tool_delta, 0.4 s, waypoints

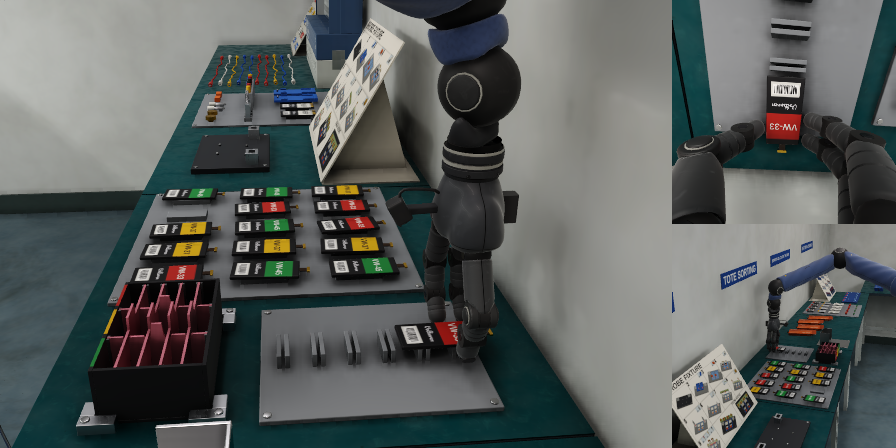R 136 384 628, 0 100 2, -10 -2 99, 50, tips 0 -37 177, 15 35 179, -15 35 178. Camera 416, 0 39 92, 100 0 0

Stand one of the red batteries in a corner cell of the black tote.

R475496503500500527501t500500500i500501500m500500500
